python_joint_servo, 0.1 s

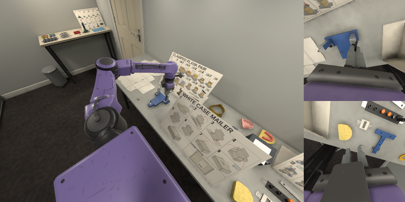R joints 147 70 36 124 -46 -97 45, 411 -300 212, 0 0 -100, 48 -87 0, 20. L joints 98 72 72 99 -60 -96 -149, 494 392 123, 0 0 -100, -41 -91 0, 4. Torso joints 814. Base. Head 52 52. Camera 96 59 673, 38 49 -79, 79 -61 0
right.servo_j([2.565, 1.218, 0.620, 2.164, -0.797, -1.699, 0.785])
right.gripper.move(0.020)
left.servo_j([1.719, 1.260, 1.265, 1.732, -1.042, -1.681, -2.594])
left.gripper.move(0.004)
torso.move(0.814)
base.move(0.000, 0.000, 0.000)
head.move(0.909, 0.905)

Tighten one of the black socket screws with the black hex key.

right.servo_j([2.566, 1.221, 0.619, 2.165, -0.798, -1.701, 0.786])
left.servo_j([1.738, 1.263, 1.265, 1.737, -1.025, -1.704, -2.540])
left.gripper.move(0.000)
head.move(0.908, 0.905)
